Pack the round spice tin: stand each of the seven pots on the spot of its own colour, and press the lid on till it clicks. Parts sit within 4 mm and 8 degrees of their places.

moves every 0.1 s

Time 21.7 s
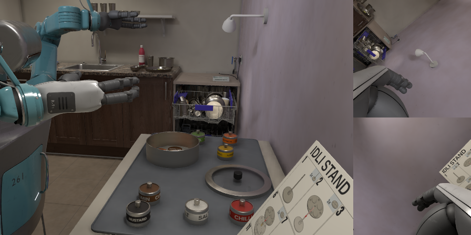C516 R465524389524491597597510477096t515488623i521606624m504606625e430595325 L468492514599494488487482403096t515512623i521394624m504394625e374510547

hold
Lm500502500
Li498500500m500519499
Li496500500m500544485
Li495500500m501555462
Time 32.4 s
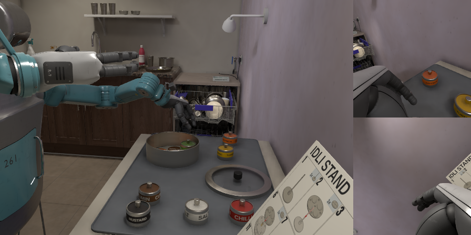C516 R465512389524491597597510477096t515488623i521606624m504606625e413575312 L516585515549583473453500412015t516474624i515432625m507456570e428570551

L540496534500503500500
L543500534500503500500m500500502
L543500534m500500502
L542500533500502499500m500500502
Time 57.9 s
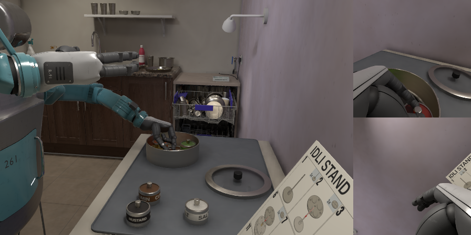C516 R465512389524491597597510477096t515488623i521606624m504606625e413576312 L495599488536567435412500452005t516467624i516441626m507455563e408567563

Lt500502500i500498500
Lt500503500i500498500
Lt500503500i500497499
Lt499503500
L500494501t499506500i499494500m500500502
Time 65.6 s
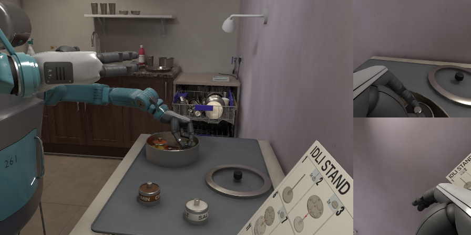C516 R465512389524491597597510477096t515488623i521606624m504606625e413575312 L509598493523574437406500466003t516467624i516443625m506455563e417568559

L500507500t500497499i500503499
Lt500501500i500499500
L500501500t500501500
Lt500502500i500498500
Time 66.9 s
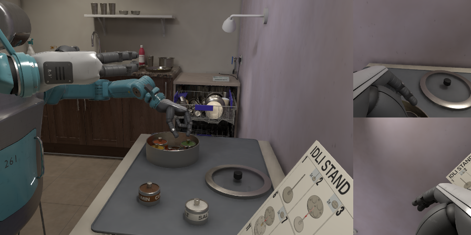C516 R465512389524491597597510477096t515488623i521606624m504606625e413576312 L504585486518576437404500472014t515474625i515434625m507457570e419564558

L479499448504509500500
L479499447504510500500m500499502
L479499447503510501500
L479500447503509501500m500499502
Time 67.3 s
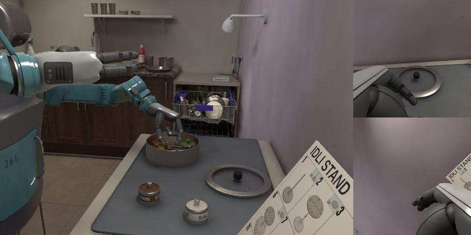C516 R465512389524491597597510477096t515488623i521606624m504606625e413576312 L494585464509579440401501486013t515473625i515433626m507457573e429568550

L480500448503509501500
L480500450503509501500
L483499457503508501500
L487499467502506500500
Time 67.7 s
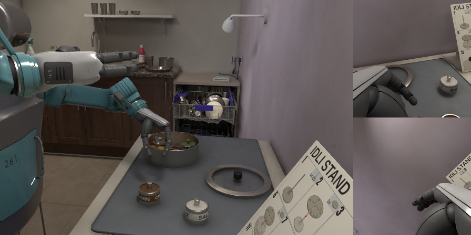C516 R465512389524491597597510477096t515488623i521606624m504606625e413575312 L486585444501582443400500498014t515473625i515433626m507457574e441571538

L491500478501504500500
L494500487501503500500
L498500494
hold
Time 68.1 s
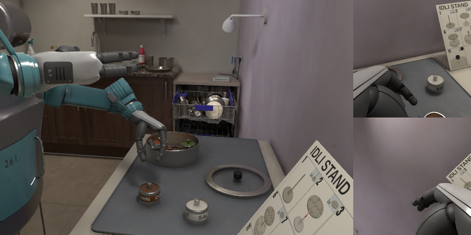C516 R465512389524491597597510477096t515488623i521606624m504606625e413575312 L483585437499583444400500502014t515473625i515433626m507457574e445571532

hold
hold
L500511494
L500522488
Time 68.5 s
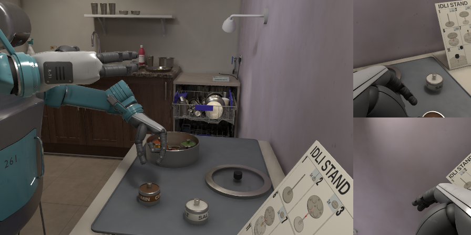C516 R465512389524491597597510477096t515488623i521606624m504606625e413575312 L483588435499583444400500503014t515473625i515433626m507457574e445572532

L500528485
L500528485t500497500i500503500
L500522487t500494500i500505500
L500516490i500505500
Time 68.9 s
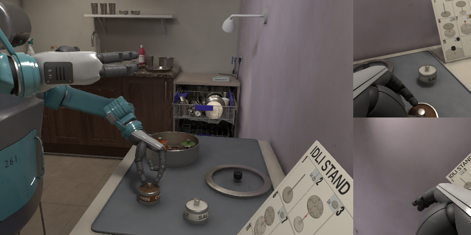C516 R465512389524491597597510477096t515488623i521606624m504606625e413575312 L483598430499583444400500503008t515470625i515436626m507457574e445578527

L500509495t500495500i500506500
L499504498t500495500i500506500
L500502500t500501500i501506500
Lt500499499i501502499
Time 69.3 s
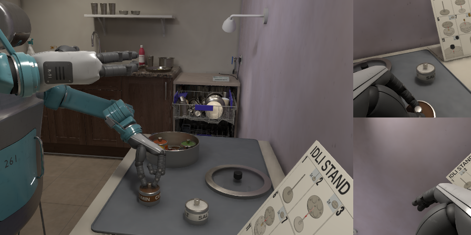C516 R465512389524491597597510477096t515488623i521606624m504606625e413575312 L483599429499583444400500503003t516467625i516441626m507457574e445579526

Lt500494498i501506498m500500499
Lt500489497i501509497m500500497
L500499500t500486496i501512496
L500490500i502511496m500500497
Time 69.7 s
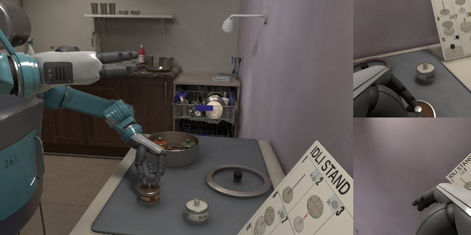C516 R465512389524491597597510477096t515488623i521606624m504606625e413576312 L483600429499583444400500502002t516466624i516442626m507456572e445579526

L500477499t500490497i502510497m500500497
L500463500t501494498i501506498m500500497
L500455503t501495499i501505499m500500497
L503457515t501494499i501507498m500500497
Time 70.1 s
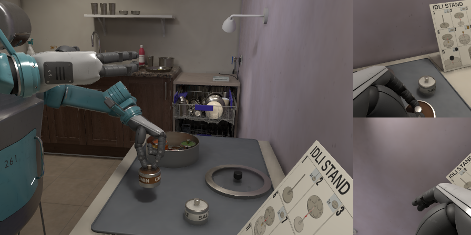C516 R465512389524491597597510477096t515488623i521606624m504606625e413575312 L483584430499583444400500503002t515466624i516442626m507456568e448572525

L505466529500499500500t501492498i501508497m500500497
L507482543500497500500t501491497i501509496m500500497
L508494550t501489497i501510497m500500497
L509501553500498500500t502488496i502511496m500499498
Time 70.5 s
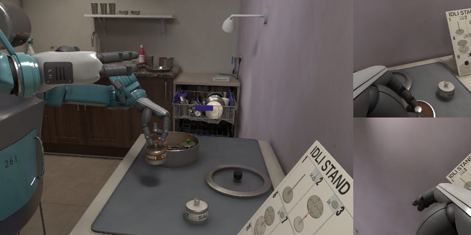C516 R465512389524491597597510477096t515488623i521606624m504606625e413576312 L486577448501583444400500499002t515466624i516442626m507456564e443567537

L509502553500497500500m500499498
L509502553500497500500i502512496
L509501553500497500500
L509501553500497500500
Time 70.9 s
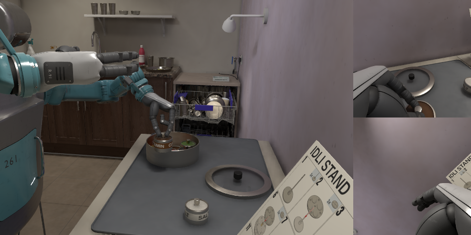C516 R465512389524491597597510477096t515488623i521606624m504606625e413576312 L490578470503583444400500495002t515465624i516442626m507455563e428564553

L509502552500497501500
L509502552500497501500
L510501552500497500500
L509501553
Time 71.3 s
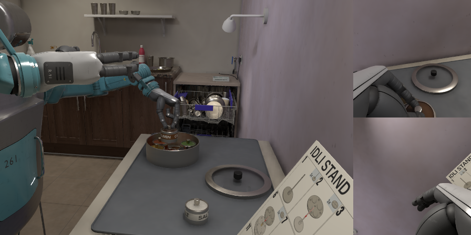C516 R465512389524491597597510477096t515488623i521606624m504606625e413576312 L495579492505583444400500491002t515465624i516442626m507455563e415560561

L509501552500498500500
L508501549500497500500
L507501543501497500500
L506500532
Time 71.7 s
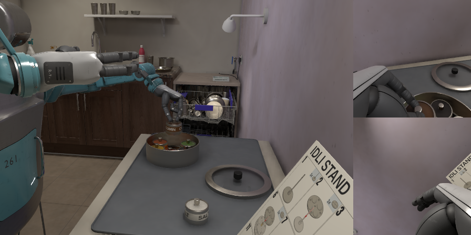C516 R465512389524491597597510477096t515488623i521606624m504606625e413576312 L498579512507583445401500488002t515465624i516442626m507455563e406556565

L504501522500499500500
L503501514500499500500
L502500510
hold
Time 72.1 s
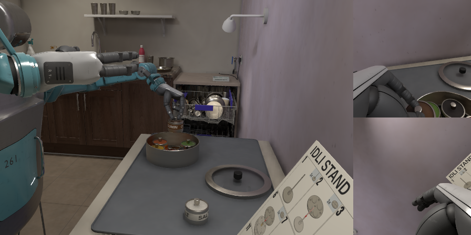C516 R465512389524491597597510477096t515488623i521606624m504606625e413576312 L500579518507583445401500487002t515465624i516442626m507455563e405555566

L500500502
hold
hold
L500509500
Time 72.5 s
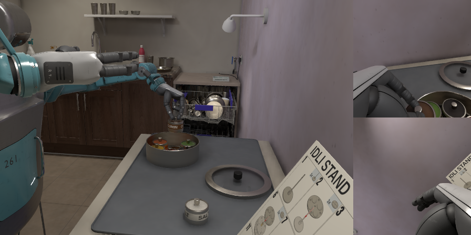C516 R465512389524491597597510477096t515488623i521606624m504606625e413575312 L500579518507583445401500487002t515465624i516442626m507455563e405555566

L500518501
L500527501
L500530500
L499530500
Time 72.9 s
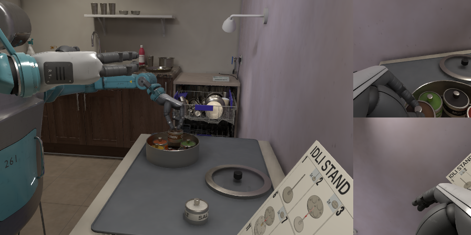C516 R465512389524491597597510477096t515488623i521606624m504606625e413576312 L500589518507583445401500487002t515465624i516442626m507455563e404557566

L499526500
L500519500
L500512499t501492498i501509497
L500507500t500497499i500503499
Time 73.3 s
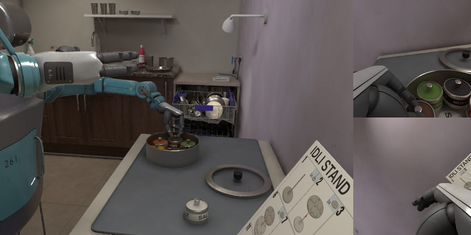C516 R465512389524491597597510477096t515488623i521606624m504606625e413575312 L500598518507583445401500487002t515466624i516442626m507455563e403558566

L500503500t500501500i500499500
Lt500501500
L500501500t500502500i500498500
Lt500502500i500498500
Lt500504500i500496500
Li499496500
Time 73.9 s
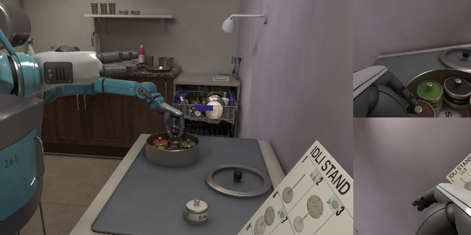C516 R465512389524491597597510477096t515488623i521606624m504606625e413576312 L500599518507583445401500487006t516468624i516439626m507455563e403558566

Lt499502500i499499500
L500493501t499506500i499493500m500501503
L499482503t499507500m500500504
L501470497t500503500i500495500m500502505
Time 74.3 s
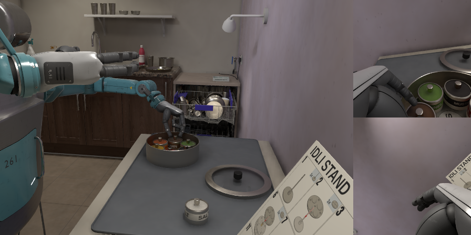C516 R465512389524491597597510477096t515488623i521606624m504606625e413576312 L499595518507583445401500487015t515474624i515433626m507456565e403557566

L503465486499501500500t500499500i500500499m499501506
L505473470498502500500i500502500m499499504e517501495
L507487456498502500500m500499504
L509498448498502500500m500500502
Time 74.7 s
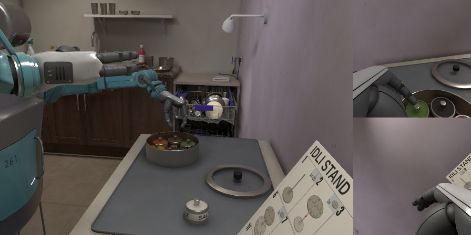C516 R465512389524491597597510477096t515488623i521606624m504606625e413575312 L501585507506582443401500489014t515474624i515432626m506456571e409558564

L509502446498502499500m500500502
L509501447497502499500m500500502
L508501447497502500500m500500502
L509501446498503500500
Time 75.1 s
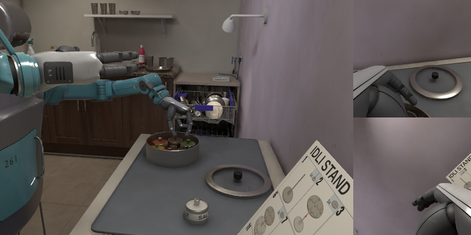C516 R465512389524491597597510477096t515488623i521606624m504606625e413575312 L504585484504580440400499492014t515473624i515433626m506456573e422565556

L509501446498503499500
L509501447498502499500
L509501447498502500500
L509502446497502500500
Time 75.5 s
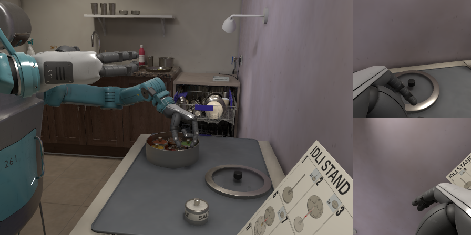C516 R465512389524491597597510477096t515488623i521606624m504606625e413575312 L508586462502578438400500496014t515473624i515433626m506457574e436570544

L509501447497502500500
L508501447498502500500
L508501447498502499500
L508501450498502499500
